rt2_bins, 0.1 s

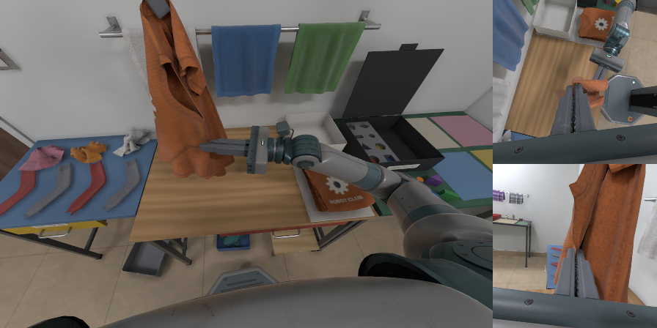R 467 41 349, 28 96 -3, 96 -28 0, 3. L 526 65 621, 8 -41 -91, -96 -29 5, 3. Base. Camera 130 -13 686, 60 -10 -79, -17 -99 0

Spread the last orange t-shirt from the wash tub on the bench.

0 129 124 130 124 130 126 255 130 127 129 126 128 132 250 128 128 128
